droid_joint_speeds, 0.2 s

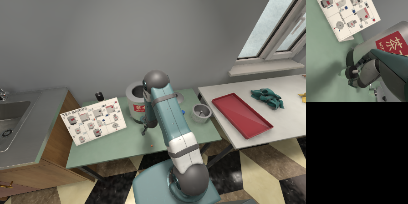R joints -4 54 124 -37 -21, 524 33 132, 8 -21 -97, 93 35 0, 28, tips 12 16 125, 15 75 126, 6 43 74. Torso joints 832. Base. Camera 14 147 990, 63 -21 -75, -32 -95 0

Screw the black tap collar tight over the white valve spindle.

[-0.15, 0.00, 0.01, -0.01, 0.00, 0.73, 0.000, 0.000, 0.000, 0.000, 0.000, 0.000, 0.000, 0.000, 0.000, 0.000, 0.000, 0.000, 0.00]
